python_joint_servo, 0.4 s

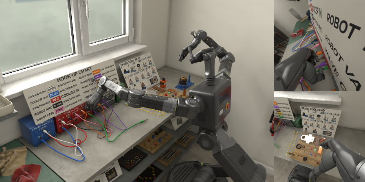R joints 143 72 -88 101 -58 95 -121, 396 -281 331, -27 55 -79, 94 -3 -34, 96, tips 15 -12 123, 21 106 124, 4 106 125, -13 107 122, -28 104 102. L joints 111 37 -107 50 -116 88 -69, 683 476 86, 21 1 -98, 7 -100 0, 12, tips 18 -27 107, 18 -65 108, 6 -44 73, -10 -40 64, -22 -39 59. Torso joints 169. Base. Camera -438 1335 974, 56 -68 -47, -76 -64 2
right.servo_j([2.500, 1.253, -1.534, 1.765, -1.014, 1.663, -2.114])
right.gripper.move(0.096)
right.move_thumb(0.015, -0.012, 0.123)
right.move_index(0.021, 0.106, 0.124)
right.move_middle(0.004, 0.106, 0.125)
right.move_ring(-0.013, 0.107, 0.122)
right.move_little(-0.028, 0.104, 0.102)
left.servo_j([1.939, 0.651, -1.861, 0.867, -2.017, 1.529, -1.207])
left.gripper.move(0.012)
left.move_thumb(0.018, -0.027, 0.107)
left.move_index(0.018, -0.065, 0.108)
left.move_middle(0.006, -0.044, 0.073)
left.move_ring(-0.010, -0.040, 0.064)
left.move_little(-0.022, -0.039, 0.059)
torso.move(0.169)
base.move(0.000, 0.000, 0.000)

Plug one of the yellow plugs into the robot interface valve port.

left.servo_j([2.041, 0.750, -1.854, 1.148, -2.013, 1.689, -1.082])
left.gripper.move(0.009)
left.move_thumb(0.018, -0.030, 0.107)
left.move_index(0.017, -0.064, 0.108)
left.move_middle(0.006, -0.044, 0.074)
left.move_ring(-0.010, -0.040, 0.066)
left.move_little(-0.021, -0.040, 0.060)
